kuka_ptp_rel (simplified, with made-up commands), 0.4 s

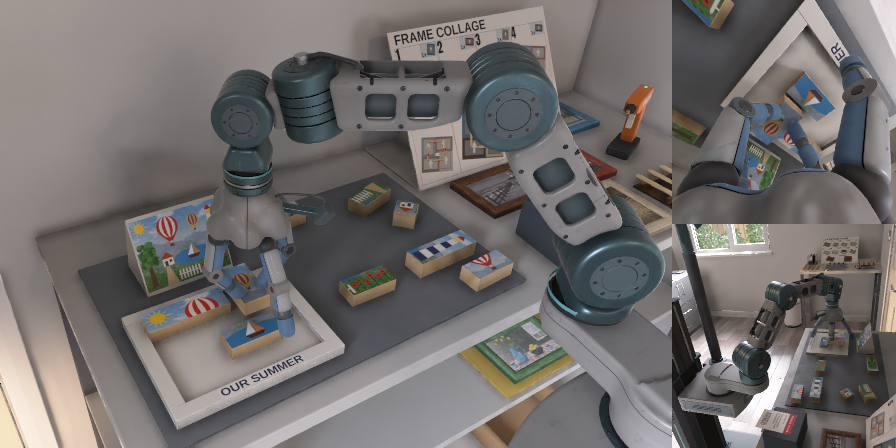R joints 8 -62 32 72 1 76 -36, 495 349 79, 1 0 -100, 1 100 0, 19, tips 0 -18 157, 98 0 156, 0 20 158, -98 0 156. Torso joints 511. Camera -99 644 655, 66 -48 -58, -56 -83 5

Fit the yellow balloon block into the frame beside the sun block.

PTP_REL {A1 0.41, A2 -0.76, A3 0.98, A4 1.50, A5 -0.12, A6 -2.49, A7 0.48}
GRIP(4.5)
SET_thumb({thumb_x 0.0, thumb_y -1.0, thumb_z 0.0})
SET_middle({middle_x 0.0, middle_y 2.1, middle_z 1.0})
